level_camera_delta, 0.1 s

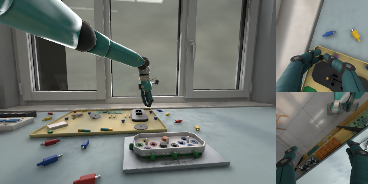R 369 -54 -30, 0 100 0, -83 0 56, 126, tips 0 -75 146, 12 74 147, -12 74 147. L 61 133 636, 16 96 24, 36 17 -92, 7, tips 0 12 145, 12 -10 146, -12 -14 146. Base. Head 34 6. Camera 183, 0 10 100, 100 0 0

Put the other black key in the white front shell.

R500500500 L501498494500503500493t500497499i500500500m500504499 B500500500
